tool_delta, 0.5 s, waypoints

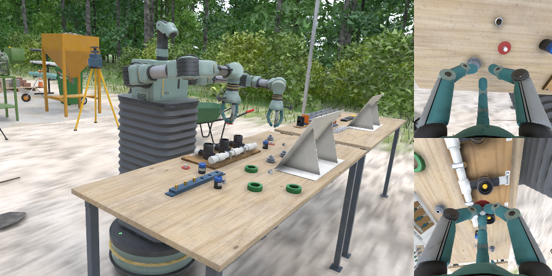R 130 300 1607, -1 100 3, -24 -3 97, 6, tips 0 -12 146, 10 4 146, -10 4 146. L 432 374 1952, 0 100 1, -7 1 -100, 24, tips 0 20 147, 18 -10 147, -17 -10 147. Base. Camera 484, 1 24 97, 100 -6 0

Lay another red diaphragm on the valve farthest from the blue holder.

R521501534498501500494t500510495i487493492m515491490 L491567551499500500501t500501500i500500501m499499500 B500500500
